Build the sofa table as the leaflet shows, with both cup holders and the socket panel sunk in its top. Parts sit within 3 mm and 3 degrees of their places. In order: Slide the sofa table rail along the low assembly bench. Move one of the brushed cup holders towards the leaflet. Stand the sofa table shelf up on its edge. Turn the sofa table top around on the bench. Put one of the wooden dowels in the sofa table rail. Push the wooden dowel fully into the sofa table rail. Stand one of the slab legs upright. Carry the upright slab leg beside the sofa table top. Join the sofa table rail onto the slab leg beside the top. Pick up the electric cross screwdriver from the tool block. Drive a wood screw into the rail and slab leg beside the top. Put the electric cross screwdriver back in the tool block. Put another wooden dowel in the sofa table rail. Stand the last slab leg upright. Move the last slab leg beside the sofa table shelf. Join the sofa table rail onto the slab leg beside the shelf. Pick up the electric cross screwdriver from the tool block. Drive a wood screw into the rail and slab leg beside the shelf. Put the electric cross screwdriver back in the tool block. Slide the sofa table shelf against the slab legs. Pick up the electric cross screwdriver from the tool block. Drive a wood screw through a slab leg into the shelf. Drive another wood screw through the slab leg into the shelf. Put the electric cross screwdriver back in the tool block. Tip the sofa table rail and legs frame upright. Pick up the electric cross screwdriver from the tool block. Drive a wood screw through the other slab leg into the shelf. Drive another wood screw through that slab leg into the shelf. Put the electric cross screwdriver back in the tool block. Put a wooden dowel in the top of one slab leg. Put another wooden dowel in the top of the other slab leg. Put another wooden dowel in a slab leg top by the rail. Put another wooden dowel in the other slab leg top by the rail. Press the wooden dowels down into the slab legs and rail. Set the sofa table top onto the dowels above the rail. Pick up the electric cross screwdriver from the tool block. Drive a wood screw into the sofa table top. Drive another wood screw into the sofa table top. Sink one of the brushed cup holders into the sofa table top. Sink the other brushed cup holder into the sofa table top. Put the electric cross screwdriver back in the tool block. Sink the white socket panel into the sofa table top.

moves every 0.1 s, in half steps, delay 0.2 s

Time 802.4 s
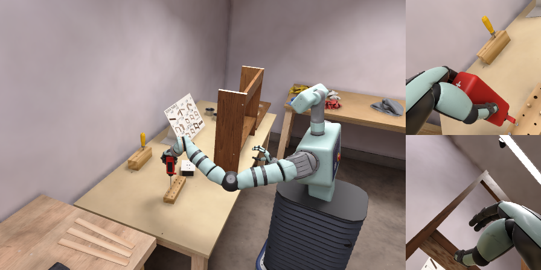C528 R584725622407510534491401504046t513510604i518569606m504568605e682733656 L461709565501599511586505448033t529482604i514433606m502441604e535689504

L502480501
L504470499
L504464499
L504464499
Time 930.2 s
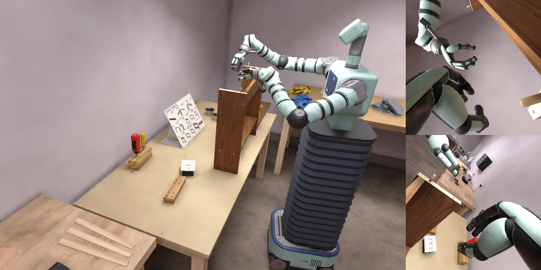C528 R552609675484597482433476430022t513522604i518557605m503557605e633608720 L548607633410537522488527404012t514478590i515443591m505464562e608625537

R514484530503502497500 L502482528510488470500
R514484530503502499500 L503482528510490470500
R514484530503504499500 L505482529512490468500
R514482530 L507482530510488468500
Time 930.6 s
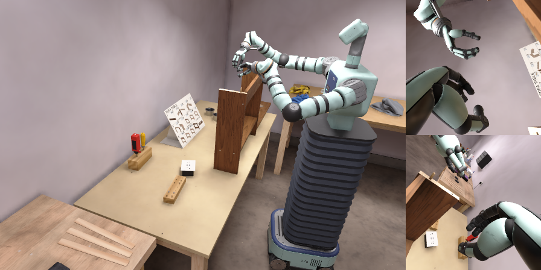C528 R554607682485597483432478430022t513522604i518557605m503557605e636605723 L548605639420557518504536407012t514478590i515443591m505464562e604622547

R514482530501502498500 L507482530509488467500
R514484530503502499500 L509482530508488469500
R515482530503502499500 L513482532508488469500
R515482530503502499500 L513482532508488469500
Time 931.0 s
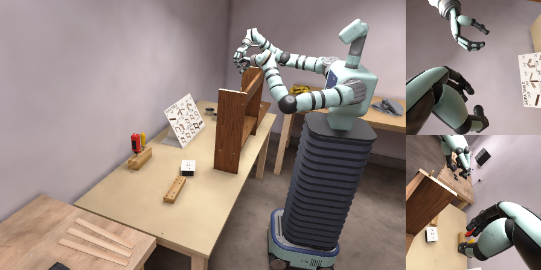C528 R557603689486598484430479432022t513522604i518557605m503557605e638603726 L549602646435574517522540411012t514478590i515443591m505464562e601616557

R517482531503502499500 L515482532508488469500
R517480531503504499500 L517482533506488468500
R517480531503504499500 L519482533504486468500
R517480533503502499500 L521482534502486467500
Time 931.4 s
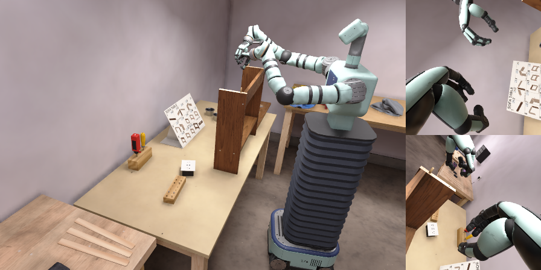C528 R560600697487598486429481433022t513522604i518557605m503557605e641601730 L552599654454587516540537416012t514478590i515443591m505464562e600609566

R517480533503502499500 L523480533502486469500
R517482531503502499500 L523482533501486471500
R517484526503502499500 L522484528500490475500
R515486519 L519486521500492479500
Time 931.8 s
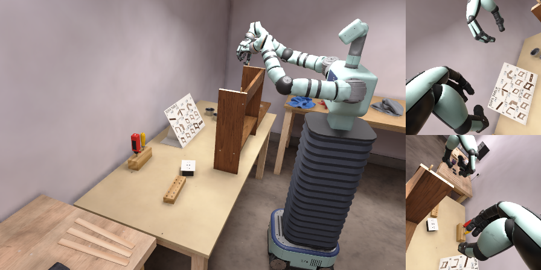C528 R563596705487598488427483434022t513522604i518557605m503557605e643598733 L557596662475596513557525422012t514478590i515443591m505464562e600600577

R511488512 L513490513501492485500
R506490506502502501500 L510492507501494492500
R504494501
R503496497 L503496497500500500500
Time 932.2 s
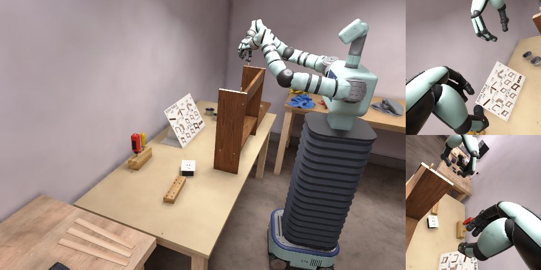C528 R565594710488599489426484434022t513522604i518557605m503557605e646596735 L561594667489599512565516426012t514478590i515443591m505464562e602594585

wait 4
R504496495 L504498495
R502496492
L502496494
L502496494
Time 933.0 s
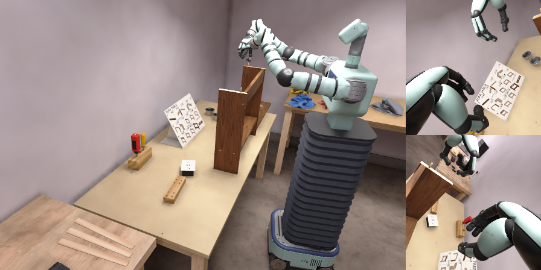C528 R565594710487599490426484435022t513522604i518557605m503557605e646596735 L561594667489599512566516426012t514478590i515443591m505464562e603593586

hold
hold
Lt500500501i499499502
Lt501504506i499493508m500499508
Lt500515513i500482514m499491527
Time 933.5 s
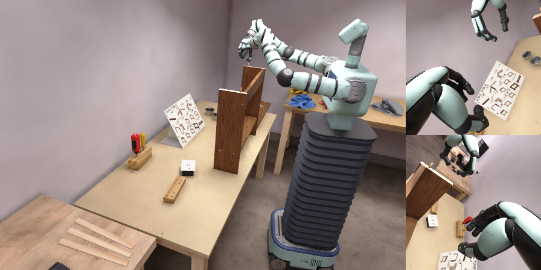C528 R565594710487599490426484435022t513522604i518557605m503557605e646596735 L561594667489599512566516426012t514478590i515443591m505464562e602593585

Lt501525512i502476511m498466539
Lt499527506i504477503m499455533
Lt498518501i502487499m499459516
Lt498509499i502493499m500475503
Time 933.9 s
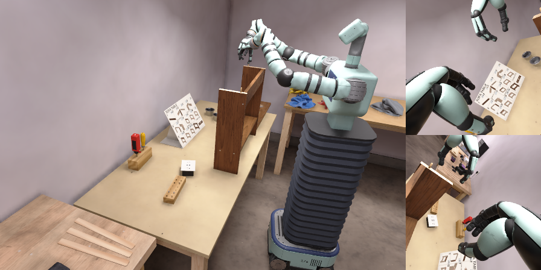C528 R565594710487599490426484435022t513522604i518557605m503557605e646596735 L561594667489599512566516426052t515497604i515420606m504445598e602593585

hold
Lm500495499
B500501500
B501505499
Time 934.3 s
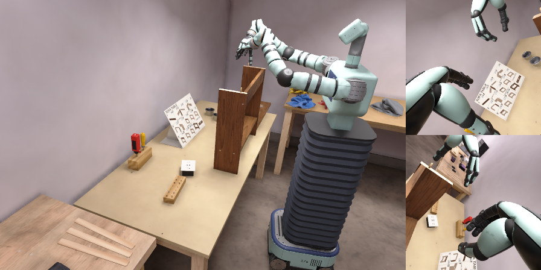C528 R565594710487599490426484435022t513522604i518557605m503557605e646596735 L561594667489599512566516426081t513510603i518410604m503412606e602593585

B503510498
B505516497
B507522497
B509528496
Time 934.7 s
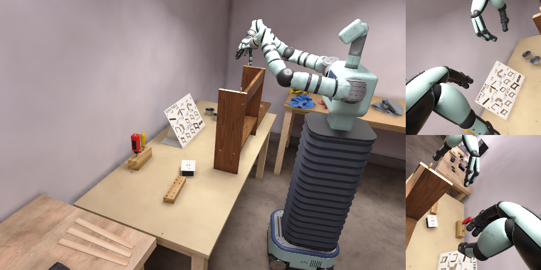C528 R565594708487599490426483435022t513522604i518557605m503557605e645596733 L560594666489599511565516426081t513511603i518410604m503410605e601593583

B510533494
B512538493
B514543493
B515547492
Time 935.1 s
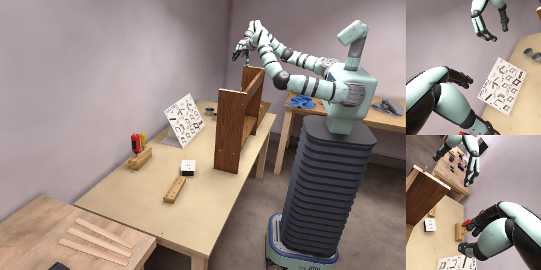C528 R559594697487599490425484436022t513522604i518557605m503557605e640596722 L554594654490599512564516425081t513511603i518410604m503410605e595594573

B516551491
B517554491
B518558490
B519561490
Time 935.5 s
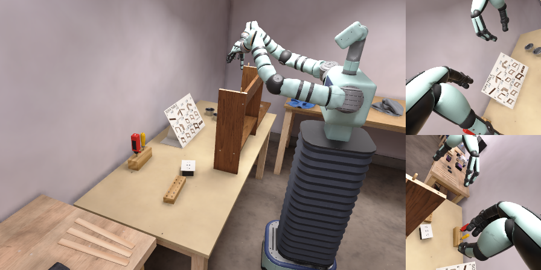C528 R550594681487599490423484438022t513522604i518557605m503557605e633596704 L544594638490599512562516423081t513511603i518410604m503410605e583593557

B520563489
B520565489
B521567489
B521567488
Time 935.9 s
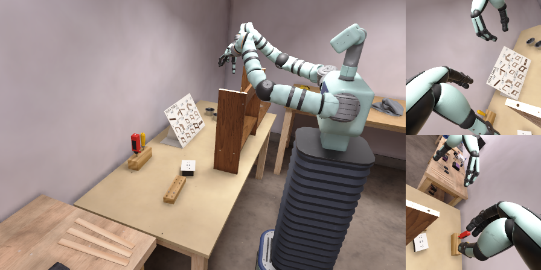C528 R538594660487599491421484441022t513522604i518557605m503557605e622596681 L531594617490599512560516421081t513511603i518410604m503410605e568593536

B521568488
B521568489
B521567489
B521566489
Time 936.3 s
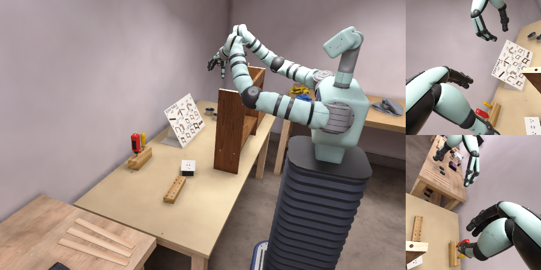C528 R525594637486599491419484444022t513522604i518557605m503557605e609596656 L515594596491599513557516419081t513511603i518410604m503410605e550593513

B521565489
B520562489
B519559490
B518557490
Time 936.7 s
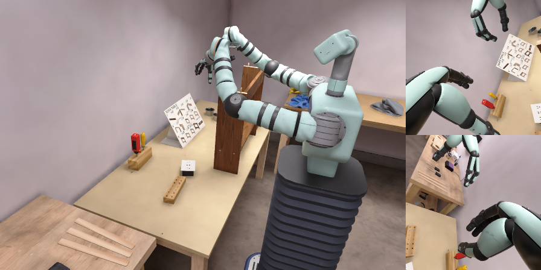C528 R510594616486599492417484447022t513522604i518557605m503557605e595596632 L499594574491599513554516417081t513511603i518410604m503410605e531593490

B517554490
B515549492
B514545493
B513541493
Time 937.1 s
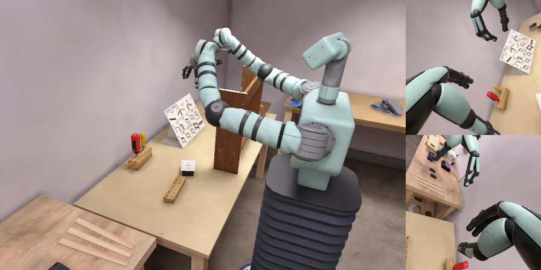C528 R497594598486599492415484449022t513522604i518557605m503557605e583596611 L485594557492599513551516416081t513511603i518410604m503410605e514593472

B511536493
B509531495
B508526496
B506520496
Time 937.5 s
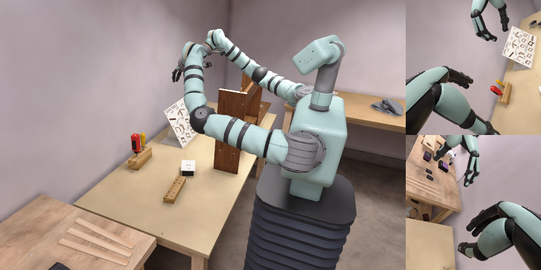C528 R488594586486599493414484451022t513522604i518557605m503557605e574596597 L475594545492599514550516415081t513511603i518410604m503410605e501593459

B504514497
B503509499
hold
hold
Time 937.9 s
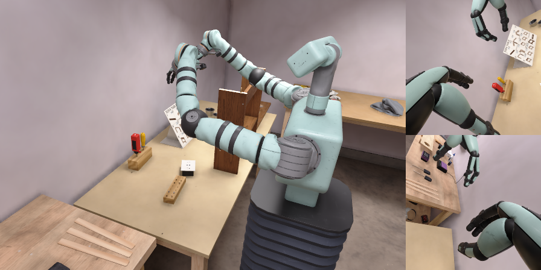C528 R484594580486599493414484452022t513522604i518557605m503557605e569596589 L471594539492599514549516414081t513511603i518410604m503410605e495593452

hold
hold
hold
hold
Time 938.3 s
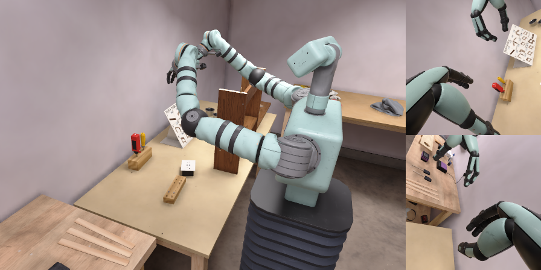C528 R484594581485599493414484452022t513522604i518557605m503557605e568596589 L471594540492599513549516414081t513511603i518410604m503410605e494593451

hold
hold
hold
hold
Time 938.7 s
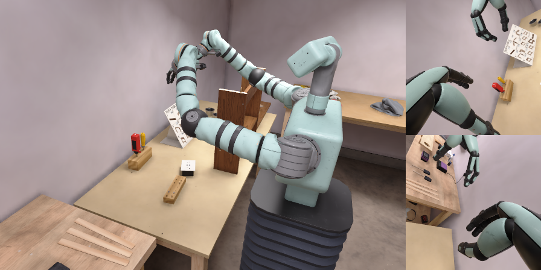C528 R484594580486599493414484452022t513522604i518557605m503557605e568596588 L471594540492599514549516414081t513511603i518410604m503410605e494593451

R503496497e487512494
Re472526483
Re462538475
Re461532473
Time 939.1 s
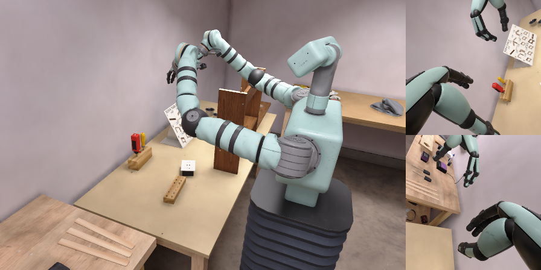C528 R484594581485599493414484452022t513522604i518557605m503557605e567597588 L471594540492599513549516414081t513511603i518410604m503410605e494593452

Re458532467
Re455524462
Re458520461
hold
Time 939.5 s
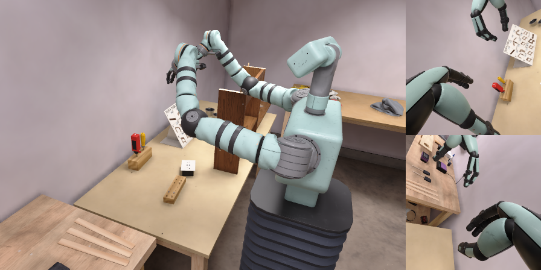C528 R484594581485599492414483452022t513522604i518557605m503557605e559605583 L471594540492599514549516414081t513511603i518410604m503410605e494593452

hold
hold
R503498497 L501498496
R501504496e503504503 L501506496e499508502
R501516496e512510514 L501516496e500518500
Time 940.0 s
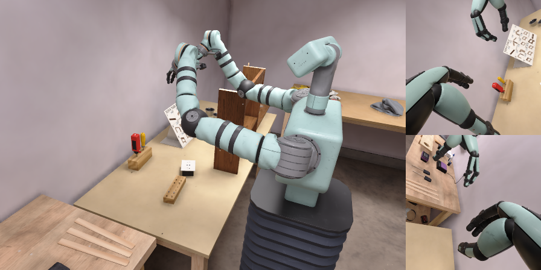C528 R484594581485599493414484452022t513522604i518557605m503557605e554607578 L471594540492599514549516414081t513511603i518410604m503410605e494593452

R501526496e515518518 L501526496e497528501
R501534496e513526517 L501534496e497536501
R501540496e512534514 L501540496e496542501
R501542498e508536513 L499542496e496544501
